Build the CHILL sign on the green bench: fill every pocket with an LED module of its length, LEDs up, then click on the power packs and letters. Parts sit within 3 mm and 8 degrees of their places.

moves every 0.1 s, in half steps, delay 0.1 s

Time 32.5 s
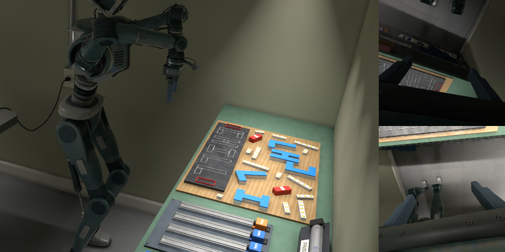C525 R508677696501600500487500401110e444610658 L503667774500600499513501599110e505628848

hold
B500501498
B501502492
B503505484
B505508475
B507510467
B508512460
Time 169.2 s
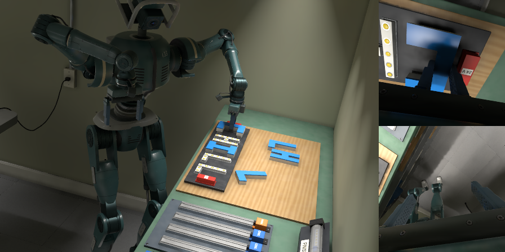C525 R468677622501600499417500445110e397611645 L584737763501600500528500596029e565647828

L500520500
L500514500
hold
hold
hold
L502516502504500498500
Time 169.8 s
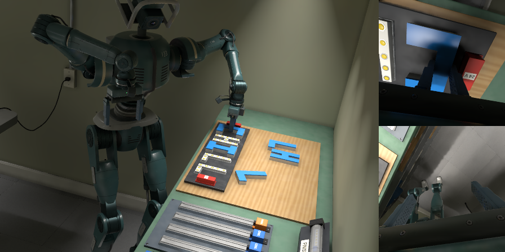C525 R468677622501600499417500445110e397611645 L584739762500600498528501596029e566647827

L502524502506500498500
L502526504506500498500
L502530504506500498500
hold
hold
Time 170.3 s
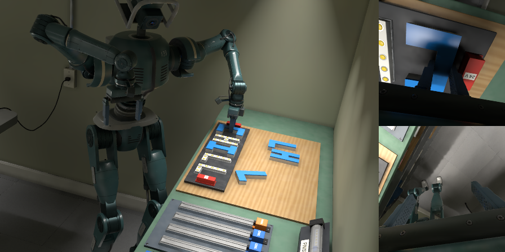C525 R467677622501600499417501445110e397611645 L584740762502600501528499596029e568648826

L500520502502500502500
L500510502500500502500
L500502502498500502500
L500496502
L500494500
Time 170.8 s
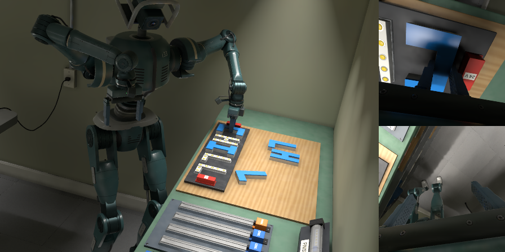C525 R468677622501600499417500445110e397611645 L584740762501600500528499596029e567647826

hold
hold
hold
L500500500500500500500
hold
hold
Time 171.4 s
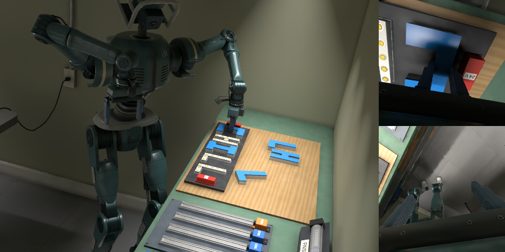C525 R468677622501600499417500445110e397611645 L584740762501600500528499596029e568647826

hold
L500500500500500500511
hold
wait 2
L500498500
L498480500498500502500
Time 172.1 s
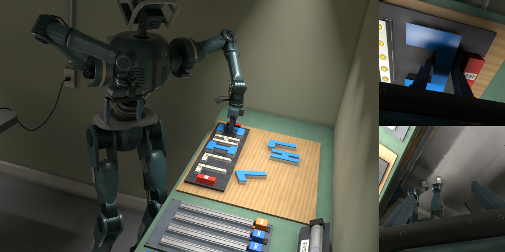C525 R468677622501600499417500445110e397611645 L584740762501600500528499596040e567647826

L500458500
L513462491
L527484476500500500540
L551500453500500502540
L570502436502500502540
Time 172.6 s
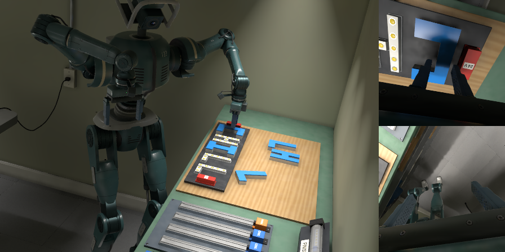C525 R468677622501600499417500445110e397611645 L588733759500600499528500596045e570648824

L585502423502500500540
L593502413
L598500410
L598500410
L598500408
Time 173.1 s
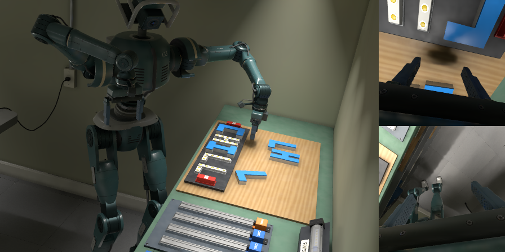C525 R468677622501600499417500445110e397611645 L612733737499600500528500596089e589659802

L598502410e544526394
L591504417
L582506427
L561516448
L540520466
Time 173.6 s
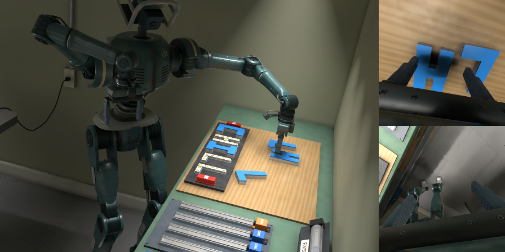C525 R468677622501600499417500445110e397611645 L635734714499600500528500596089e597665775

L521516483
L508506494
hold
hold
L500510502
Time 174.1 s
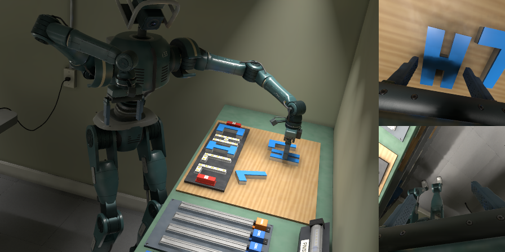C525 R468677622501600499417500445110e397611645 L639737711500600500528500596089e597666772

L500520500
L500524500
L500522500
L500516500
L500510500500500500477
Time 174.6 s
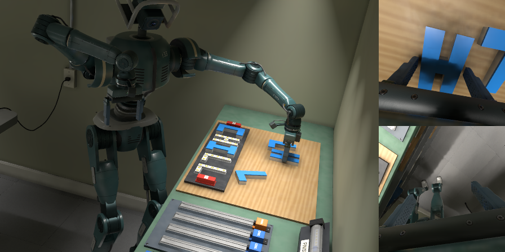C525 R468677622501600499417500445110e397611645 L639742711500600500527500596089e597668771

L500506500
hold
hold
L500498500
L500488500
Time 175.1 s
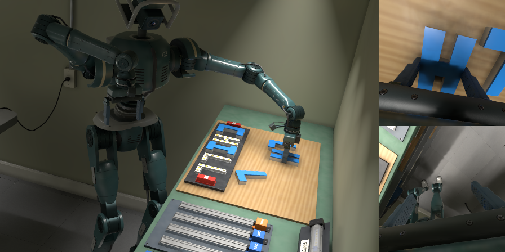C525 R468677622501600499417500445110e397611645 L639743711500600500527500596077e597668770

L500474500
L494460502
L486456503
L467462512
L443472519
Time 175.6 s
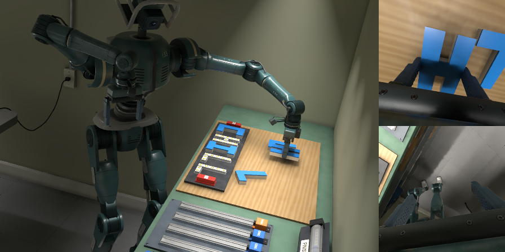C525 R468677622501600499417500445110e397611645 L637734711500600500528500596077e597665776

L414486529
L392494536
L375500541
L369502542
L367502544
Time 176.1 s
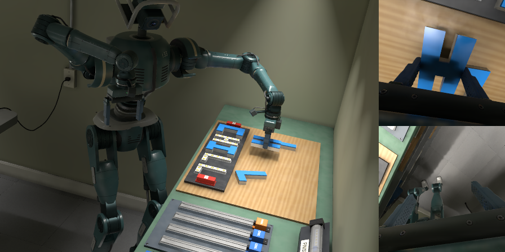C525 R468677622501600499417500445110e397611645 L610731720501600500528500596077e592661794

L371502544
L383504539
L400508532
L424514524
L451518517
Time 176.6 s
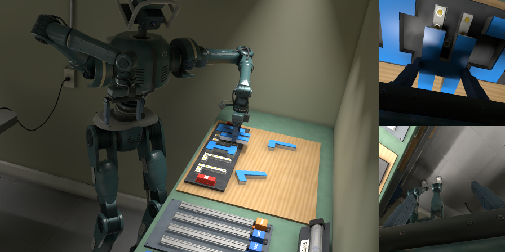C525 R468677622501600499417500445110e397611645 L579733731500600500528500596077e588659804

L477512509
hold
hold
L500500500
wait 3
L500504500
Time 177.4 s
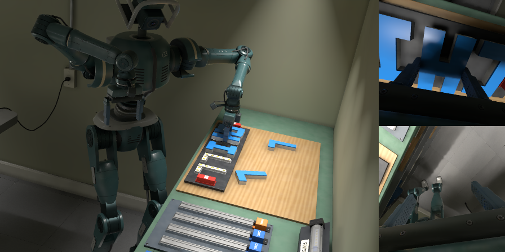C525 R468677622501600499417500445110e397611645 L575735732500600500527500596077e588659804

L500508500
L500516500
L500524500
L500522500
L500512500
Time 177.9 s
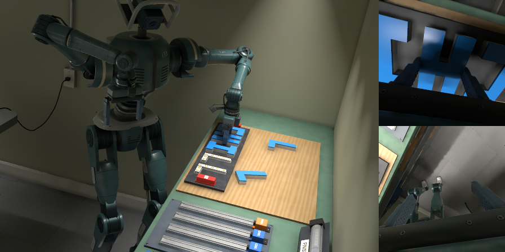C525 R468677622501600499417500445110e397611645 L575739732500600500527500596077e588660803

L500508500
hold
hold
Re500492498 L500516500e504494492
L500524502
L500526502
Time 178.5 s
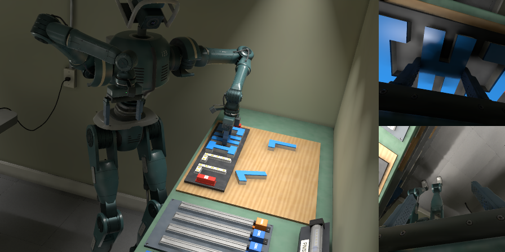C525 R467677623501600499417500445110e397610645 L575739732500600500527500596077e589659802

L500530502
hold
hold
L500520502
L500510502
L500504502
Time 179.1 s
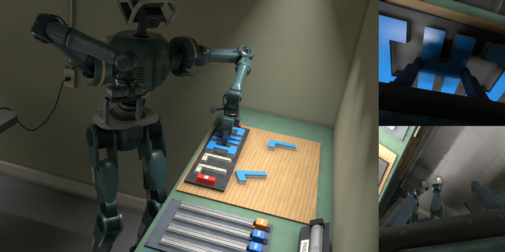C525 R467677622501600499417500445110e397610645 L575739732500600500527500596077e589659802

L500498500
L500496500
hold
hold
L500500500
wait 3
L500500500500500500511
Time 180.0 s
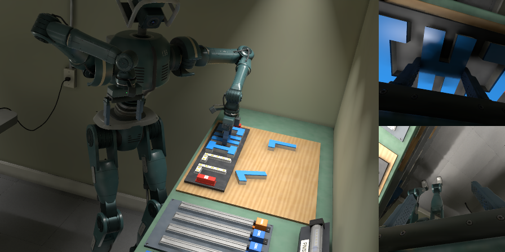C525 R468677622501600499417500445110e397610645 L575739732500600500527500596077e589659802

hold
hold
hold
L500492500
L500470500
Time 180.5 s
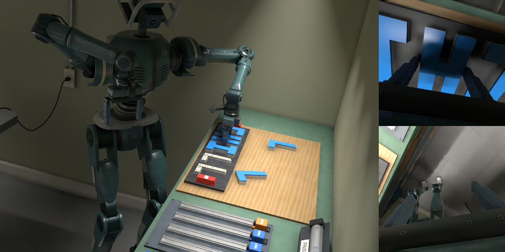C525 R468677622501600499417500445110e397610645 L575739732500600500527500596088e589659802

L506460502
L522474503
L546494505500498500460
L572502508500498502460
L591502513500498502460
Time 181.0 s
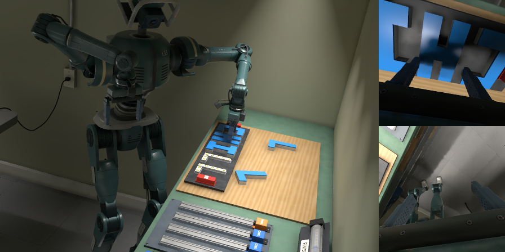C525 R468677622501600499417500445110e397610645 L584733733499600500527500596074e586657806

L607500514500498500467
L617500515
L619500515
L619500515500498498500
L619502515
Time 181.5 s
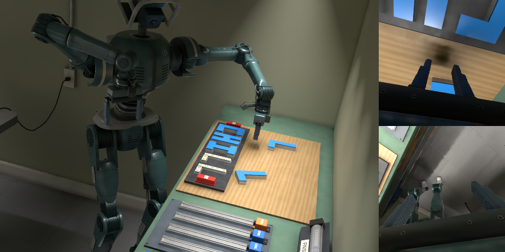C525 R468677622501600499417500445110e397610645 L615733737499600500525500597041e587657804

L613502515
L601506514
L583512511
L560518508502498498500
L538518504
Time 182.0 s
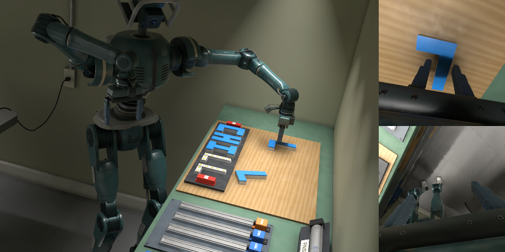C525 R468677622501600499417500445110e397610645 L640736741499600500524500597041e592661795

L516510501
hold
hold
L500510498
L500518498
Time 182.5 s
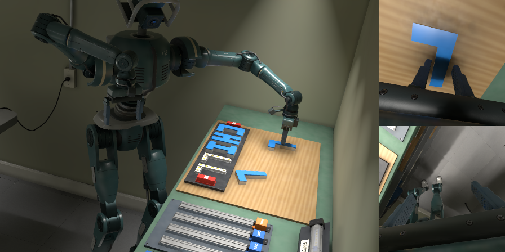C525 R468677622501600499417500445110e397610645 L642738741500600500524499597041e592662793

L500524498
L500522500
L500516500
L500510500500500500477
L500506500
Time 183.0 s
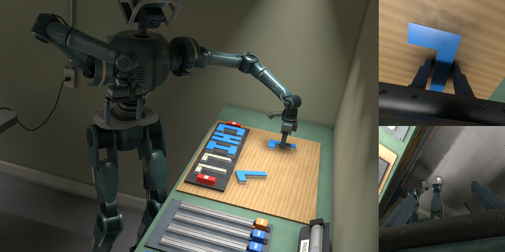C525 R468677622501600499417500445110e397610645 L642742741500600501524499597039e593663792

hold
hold
L500498500
L500488500
L498474498
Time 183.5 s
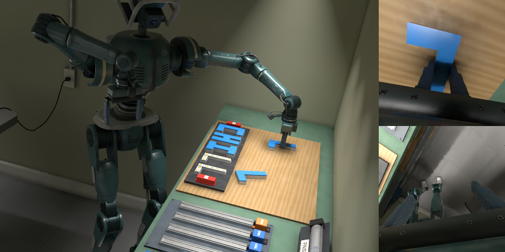C525 R468677622501600499417500445110e397610645 L642742741500600501524499597028e593663792

L494462496
L488456491
L471462482
L450472469
L427484452500502500500
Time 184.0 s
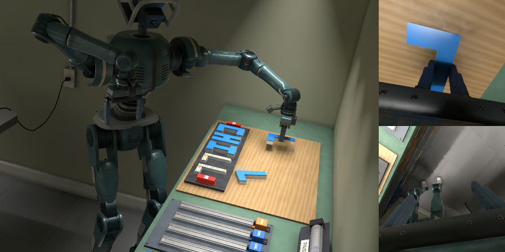C525 R468677622501600499417500445110e397610645 L636732737500600501524499597028e592660795

L405496438
L394502432e507498488
L388500427498502502500e509500477
L390498427e512506467
L388502429e515510453
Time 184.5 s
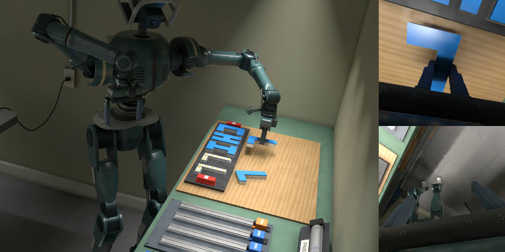C525 R468677622501600499417500445110e397610645 L607731718500600500526500597028e593661791

L388500429500500500500
L388500427500502500500
L388500427
L390502429
L400504436
